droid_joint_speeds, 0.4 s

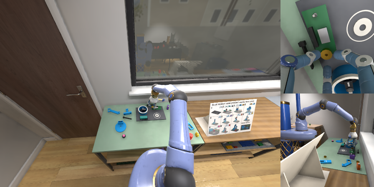R joints 19 65 29 65 -31 54 -121, 666 -39 864, 5 1 -100, -69 73 -3, 30, tips 0 -23 147, 20 11 146, -20 12 147. Torso joints 592. Base. Camera 24 144 1624, 74 -6 -66, -8 -100 0

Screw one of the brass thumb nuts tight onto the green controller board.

[0.11, 0.17, 0.27, -0.15, -0.23, 0.19, -1.37, 0.78, 0.000, 0.000, 0.000, 0.000, 0.000, 0.000, 0.000, 0.000, 0.000, 0.000, 0.000, 0.000, 0.000]
